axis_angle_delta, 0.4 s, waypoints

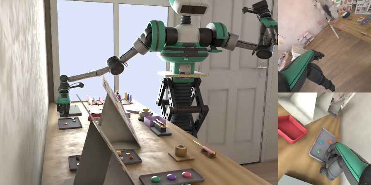R 98 -735 19, 0 0 -100, 100 3 0, 6, tips 17 32 106, 18 62 108, 6 43 74, -10 40 66, -21 39 60. L 434 275 439, 0 0 -100, -100 0 0, 96, tips 15 12 123, 21 -106 124, 4 -106 125, -13 -107 122, -28 -104 102. Base. Camera 1620 -643 391, -97 21 -15, 21 98 1

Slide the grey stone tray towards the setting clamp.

right position: -0.1 0.2 -1.9; rotation: 0.70 -0.14 -0.70 0.7; gripper: 0.6; thumb: 0.0 0.0 0.0; index: 0.0 0.0 0.0; middle: 0.0 0.0 0.0; ring: 0.0 0.0 -0.1; little: 0.0 0.0 0.0
left position: 0.0 0.0 0.0
base: 0.0 0.0 0.0
